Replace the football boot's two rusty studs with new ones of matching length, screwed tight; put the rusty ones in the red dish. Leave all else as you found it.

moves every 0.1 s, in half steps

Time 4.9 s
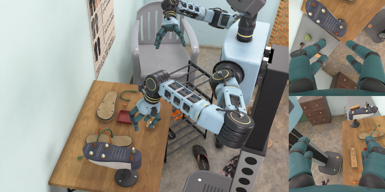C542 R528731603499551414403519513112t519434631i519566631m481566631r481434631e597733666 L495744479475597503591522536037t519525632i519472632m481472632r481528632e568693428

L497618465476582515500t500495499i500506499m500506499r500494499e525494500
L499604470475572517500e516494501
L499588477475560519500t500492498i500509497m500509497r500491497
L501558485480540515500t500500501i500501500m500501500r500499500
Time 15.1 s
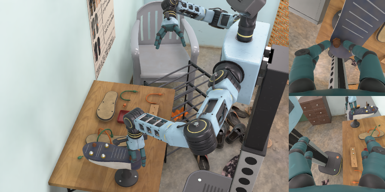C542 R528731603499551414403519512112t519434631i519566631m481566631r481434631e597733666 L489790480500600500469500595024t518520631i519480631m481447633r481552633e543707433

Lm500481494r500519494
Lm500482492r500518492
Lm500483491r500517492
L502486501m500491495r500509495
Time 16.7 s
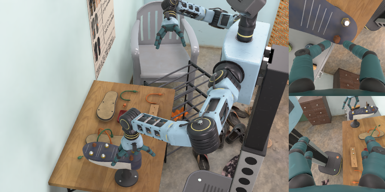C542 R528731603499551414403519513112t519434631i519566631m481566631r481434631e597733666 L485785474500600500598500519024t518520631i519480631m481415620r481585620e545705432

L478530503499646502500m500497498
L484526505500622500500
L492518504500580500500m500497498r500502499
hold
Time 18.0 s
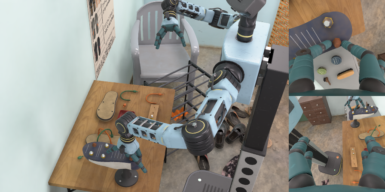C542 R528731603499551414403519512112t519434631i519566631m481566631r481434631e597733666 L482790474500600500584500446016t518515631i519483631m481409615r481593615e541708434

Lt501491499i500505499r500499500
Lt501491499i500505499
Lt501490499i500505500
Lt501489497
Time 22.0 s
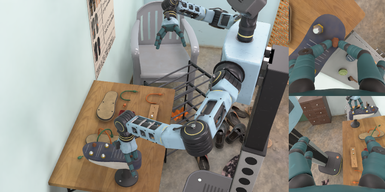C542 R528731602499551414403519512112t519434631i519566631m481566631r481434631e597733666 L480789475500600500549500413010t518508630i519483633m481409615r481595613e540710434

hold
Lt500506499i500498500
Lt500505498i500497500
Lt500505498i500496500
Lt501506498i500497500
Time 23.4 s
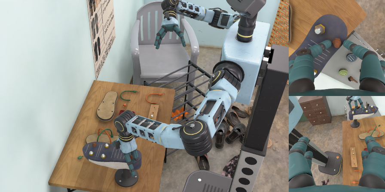C542 R528731603499551414403519512112t519434631i519566631m481566631r481434631e597733666 L480790476500600500549500413023t519520631i519481632m481409615r481595613e540710434

L499492508500548500500
L499488516500598500500
L499486523500636500500
L503490524500650500500
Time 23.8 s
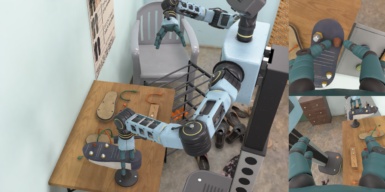C542 R528731603499551414403519512112t519434631i519566631m481566631r481434631e597733666 L479788478500600500501500400023t519520631i519481632m481409615r481595613e539711435

L507492523500654500500
L513496523500656500500
L518498521500656500500
L522498518500658500500
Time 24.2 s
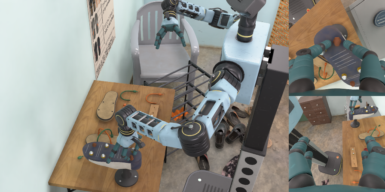C542 R528731603499551414403519512112t519434631i519566631m481566631r481434631e597733666 L481788481500600500432500427023t519520631i519481632m481409615r481595613e539712435

L523498512500656500500
L527498507500656500500
L529500501500656500500
L529500495500658500500
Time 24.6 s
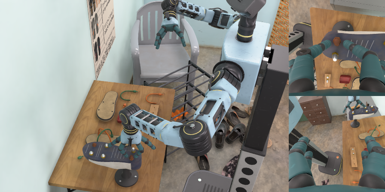C542 R528731603499551414403519512112t519434631i519566631m481566631r481434631e597733666 L485788483500600500401500517023t519520631i519481632m481409615r481595613e540710435

L527500490500658500500
L523498487500656500500
L518498483500656500500
L515498480500656500500
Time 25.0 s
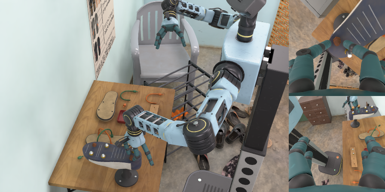C542 R528731603499551414403519512112t519434631i519566631m481566631r481434631e597733666 L488788481500600500450500586023t519520631i519481632m481409615r481595613e542707433

L510498476500658500500
L504498474500658500500
L500498475500656500500
L493498477500656500500
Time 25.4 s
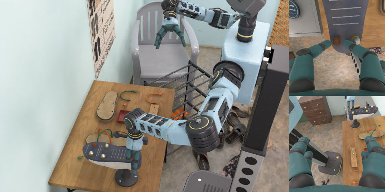C542 R528731603499551414403519512112t519434631i519566631m481566631r481434631e597733666 L489788477500600500534500594023t519520631i519481632m481409615r481595613e544703432

L488498479500656500500
L485500482500658500500
L481502487500658500500
L480504491500658500500
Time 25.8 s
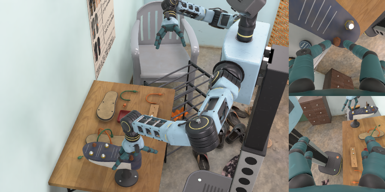C542 R528731603499551414403519512112t519434631i519566631m481566631r481434631e597733666 L486788474500600500590500544023t519520631i519481632m481409615r481595613e544703433

L478508497500656500500
L478510501499648502500
L486510504499608502500
L492504504499562502500
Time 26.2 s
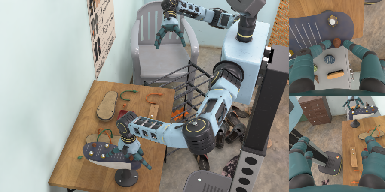C542 R528731603499551414403519513112t519434631i519566631m481566631r481434631e597733666 L482789474500600500594500466023t519520631i519481632m481409615r481595613e542707433

hold
hold
hold
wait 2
Lt500493501i500506499
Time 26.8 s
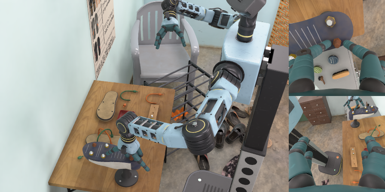C542 R528731603499551414403519512112t519434631i519566631m481566631r481434631e597733666 L482790474500600500589500455023t519520631i519481632m481409615r481595613e542707434

hold
Lt500492500i500506499
Lt499490498i500506499
Lt499489498i500506499
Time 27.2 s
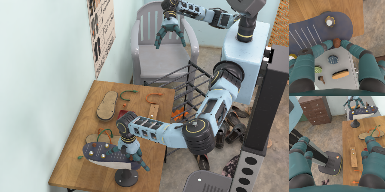C542 R528731603499551414403519512112t519434631i519566631m481566631r481434631e597733666 L482789474500600500590500455014t519514632i519484631m481409615r481595613e542707434

L502500501
Li500507498
Li500508498
Lt500492497
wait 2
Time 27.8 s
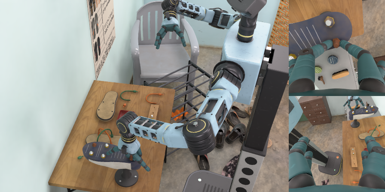C542 R528731603499551414403519512112t519434631i519566631m481566631r481434631e597733666 L482789474500600500589500455013t518513633i519484632m481409615r481595613e542707434

L507502498500450500500
L516502497500400500500
L522502499500362500500
L525500502500346500500
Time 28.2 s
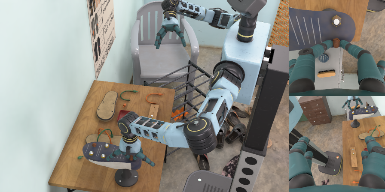C542 R528731603499551414403519512112t519434631i519566631m481566631r481434631e597733666 L484789474500600500599500484013t518513633i519484632m481409615r481595613e543706433

L525502506500340500500
L523502512500338500500
L520502515500338500500
L516502520500338500500
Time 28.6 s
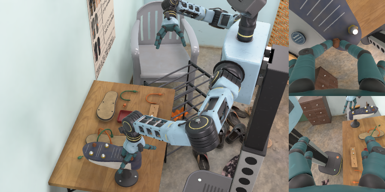C542 R528731603499551414403519512112t519434631i519566631m481566631r481434631e597733666 L487789475500600500576500565012t518513633i519484632m481409615r481595613e544703433

L511502523500338500500
L507502523500338500500
L501502523500340500500
L497502522500340500500
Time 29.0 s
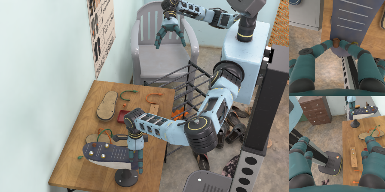C542 R528731603499551414403519512112t519434631i519566631m481566631r481434631e597733666 L489789479499600500485500599012t518512632i519484632m481409615r481595613e543705433

L491502520501338498500
L488502517502338501500
L485502514502338501500
L482502509500338500500
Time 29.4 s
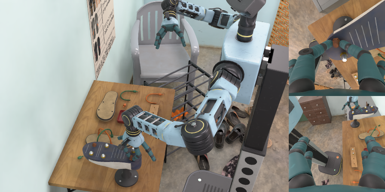C542 R528731603499551414403519513112t519434631i519566631m481566631r481434631e597733666 L486789482499600500414499551012t518512632i519484632m481409615r481595613e541709434

L480502504501338498500
L479504499501338498500
L481504494500338500500e487514506
L482504490500338500500
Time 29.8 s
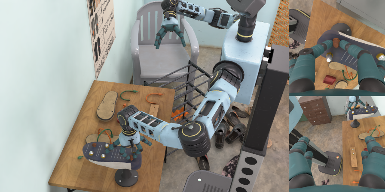C542 R528731603499551414403519512112t519434631i519566631m481566631r481434631e597733666 L482789482500600500406500465012t518512632i519485632m481409615r481595613e539713435

L486502485502338501500
L489504482502340501500
L494504479502340501500
L499504477500338500500
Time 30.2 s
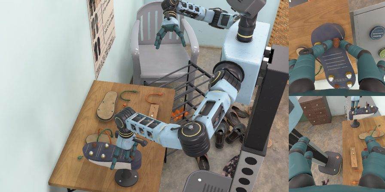C542 R528731602499551414403519512112t519434631i519566631m481566631r481434631e597733666 L480789479500600500468500405012t518512632i519485632m481409615r481595613e539712435

L504504476500338500500
L509504480500346500500
L509504486500388500500
L506504494500436500500
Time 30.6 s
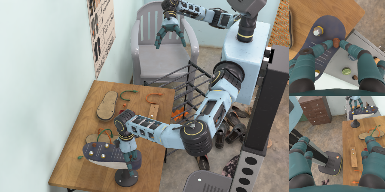C542 R528731603499551414403519512112t519434631i519566631m481566631r481434631e597733666 L480789476500600500548500412012t518512632i519485632m481409615r481595613e540710434

hold
hold
hold
hold
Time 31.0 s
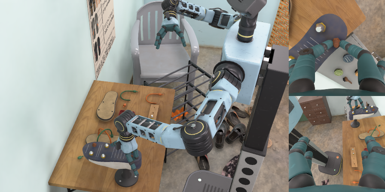C542 R528731603499551414403519512112t519434631i519566631m481566631r481434631e597733666 L480789475500600500558499418012t518512632i519485632m481409615r481595613e540710434

Lt500506499i500495500
Lt500505498
Lt500505498
Lt500506498i500497500
L504498499t500508499i500501500
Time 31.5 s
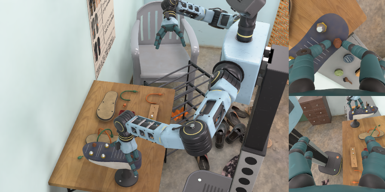C542 R527731603499551414403519513112t519434631i519566631m481566631r481434631e597733666 L480790476500600500558500418021t518517630i519480632m481409615r481595613e540710434

Lt500507501i500501500
Lt500501501
Lt500497501i500500499
hold
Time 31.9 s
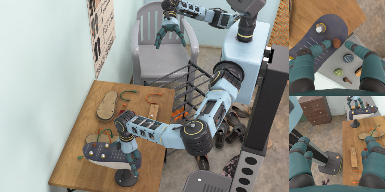C542 R528731603499551414403519513112t519434631i519566631m481566631r481434631e597733666 L480790475500600500558500418026t518523631i519481632m481409615r481595613e540710434

hold
hold
Lt501499500
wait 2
L497492508500548500500
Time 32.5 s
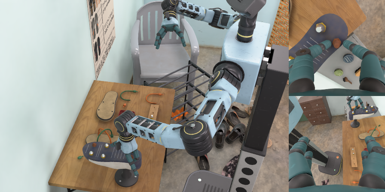C542 R528731603499551414403519512112t519434631i519566631m481566631r481434631e597733666 L480790475500600500557500418023t519520631i519481631m481409615r481595613e540710434

L497488516500598500500
L497486522502638501500
L500488525502652501500
L506492525500658500500
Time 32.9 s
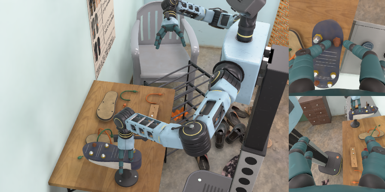C542 R528731603499551414403519512112t519434631i519566631m481566631r481434631e597733666 L479788478500600500499500400023t519520631i519481631m481409615r481595613e539711435

L511496525499660502500
L516498522499660502500
L521498520500660500500
L523498514500658500500
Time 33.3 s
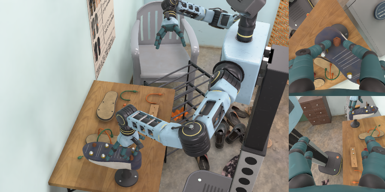C542 R528731603499551414403519512112t519434631i519566631m481566631r481434631e597733666 L482788482500600500415500447023t519520631i519481631m481409615r481595613e539712435

L527498509500658500500
L528500503500660500500
L528500497500660500500
L526498492500660500500
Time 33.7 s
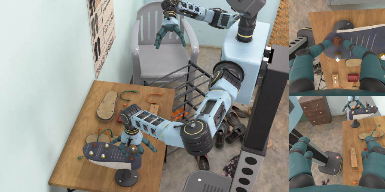C542 R528731603499551414403519512112t519434631i519566631m481566631r481434631e597733666 L486788483500600500405500532023t519520631i519481631m481409615r481595613e540710434

L523498487500660500500
L520498484500658500500
L518500478500658500500
L512500477500660500500
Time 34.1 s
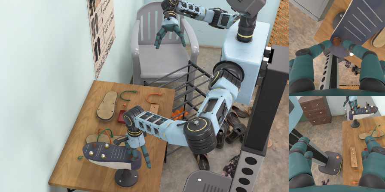C542 R528731603499551414403519512112t519434631i519566631m481566631r481434631e597733666 L488788480500600500465500594023t519520631i519481631m481409615r481595613e543706433

L506498475500660500500
L500498475500660500500
L494498475500660500500
L489498477500660500500
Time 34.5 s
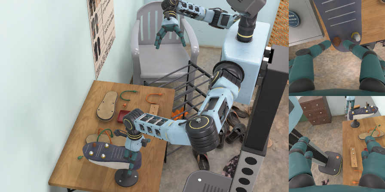C542 R528731603499551414403519512112t519434631i519566631m481566631r481434631e597733666 L488788476500600500551500586023t519520631i519481631m481409615r481595613e544703433

L485500482500660500500
L481500487500660500500
L480502491500660500500
L478508497500660500500
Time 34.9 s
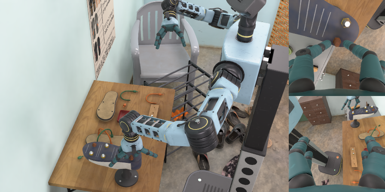C542 R528731603499551414403519513112t519434631i519566631m481566631r481434631e597733666 L485788474500600500599500514023t519520631i519481631m481409615r481595613e543704433

L478512501499650502500
L484510503499610502500
hold
L499500502500526500500
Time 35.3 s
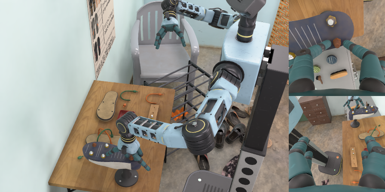C542 R528731603499551414403519513112t519434631i519566631m481566631r481434631e597733666 L482790474500600500591500458023t519520631i519481631m481409615r481595613e542707434

hold
hold
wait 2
Lt500492500i500505500
hold
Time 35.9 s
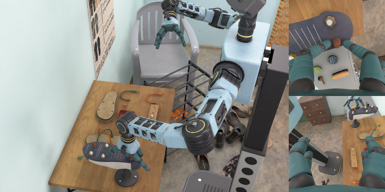C542 R528731603499551414403519512112t519434631i519566631m481566631r481434631e597733666 L482790474500600500590500456021t519519631i519481631m481409615r481595613e542708434

Lt500492500i500505500
Lt499492499i500506499
L502500501t499491499i500507499
Lt499491499
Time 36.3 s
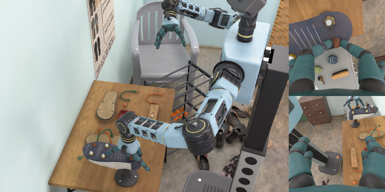C542 R528731603499551414403519512112t519434631i519566631m481566631r481434631e597733666 L482789474500600500590500456014t518513632i519484632m481409615r481595613e542708434

Lt499489497
Lt500487495
Lt500484493
hold
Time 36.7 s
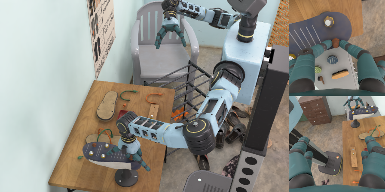C542 R528731603499551414403519512112t519434631i519566631m481566631r481434631e597733666 L483789474500600500590500456012t518511632i519483633m481409615r481595613e542708434

hold
hold
L504502499499450502500
L513502498499400502500
L519502500499360502500
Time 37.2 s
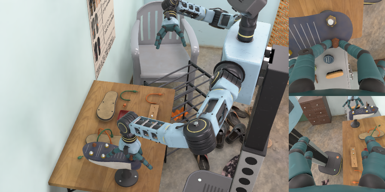C542 R528731603499551414403519512112t519434631i519566631m481566631r481434631e597733666 L484789473500600500597500475012t518510632i519482633m481409615r481595613e542707433

L522502503500344500500
L521502507500340500500
L520502511500338500500
L516502514500338500500
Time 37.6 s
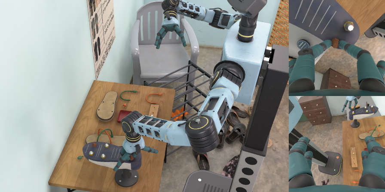C542 R528731603499551414403519512112t519434631i519566631m481566631r481434631e597733666 L487789475500600500582500557012t518510632i519482633m481409615r481595613e543704433

L513502517500338500500
L508502520500338500500
L504504520500338500500
L500504519500338500500
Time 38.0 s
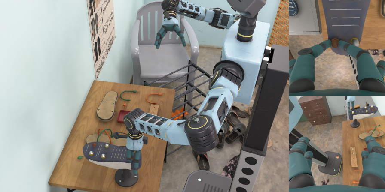C542 R528731603499551414403519513112t519434631i519566631m481566631r481434631e597733666 L489789478500600500519500598011t518509631i519482633m481409615r481595613e543704433

L496504518500338500500
L492504516500338500500
L489504513500338500500
L486504510501338498500
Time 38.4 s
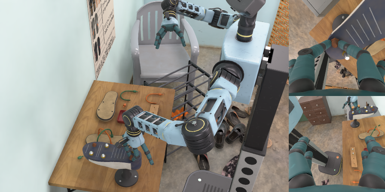C542 R528731603499551414403519513112t519434631i519566631m481566631r481434631e597733666 L487789482499600500427499569011t518509631i519482633m481409615r481595613e541708434

L484504505501338498500
L482504503501338498500
L484504497501338498500
L484504492501338498500
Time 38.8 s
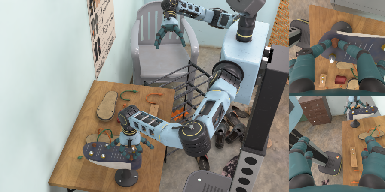C542 R527731603499551414403519512112t519434631i519566631m481566631r481434631e597733666 L483789483499600500401499487011t518509631i519482633m481409615r481595613e539712435

L487504489500338500500
L490504486500338500500
L493504483500338500500
L497504482502338501500
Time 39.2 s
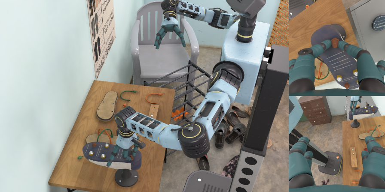C542 R528731602499551414403519512112t519434631i519566631m481566631r481434631e597733666 L480789480500600499448499415011t518509631i519482633m481409615r481595613e539713435

L503504480502338501500
L506504481502336501500
L510504482502346501500t502494497
L508504490500386500500t502492496
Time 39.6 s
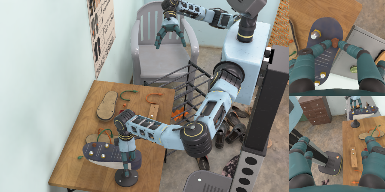C542 R528731602499551414403519512112t519434631i519566631m481566631r481434631e597733666 L480789476500600500523500403011t518509631i519482633m481409615r481595613e540711434

Lt502491496
L502504501500472500500
Li500507498
L501504504
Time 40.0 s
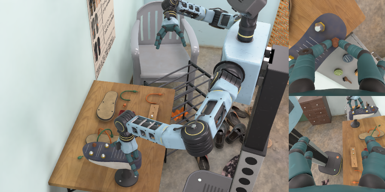C542 R528731602499551414403519512112t519434631i519566631m481566631r481434631e597733666 L480789475500600500558499418011t520509631i519482633m481409615r481595613e540710434

hold
hold
Lt500506499i500499500
Lt500505498i500499500
Lt500505498i500501500
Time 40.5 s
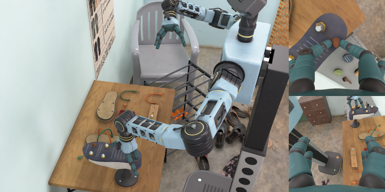C542 R528731603499551414403519513112t519434631i519566631m481566631r481434631e597733666 L480789475500600500558500419015t520513630i519482633m481409615r481595613e540710434

L503502503t500506498i500501500
Lt500509500
Lt500512502
Lt500506503i500499500
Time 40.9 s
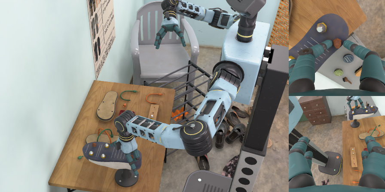C542 R528731603499551414403519513112t519434631i519566631m481566631r481434631e597733666 L480790476500600500558500419023t520522629i519483633m481409615r481595613e540710434

Lt499499502i500498499
Lt499495501
Lt499495500i500498499
hold
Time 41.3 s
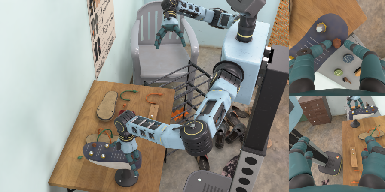C542 R528731603499551414403519512112t519434631i519566631m481566631r481434631e597733666 L480790475500600500559500419023t519520631i519481632m481409615r481595613e540710434

hold
L500492506500546500500
L497488514500594500500
L495486522500632500500
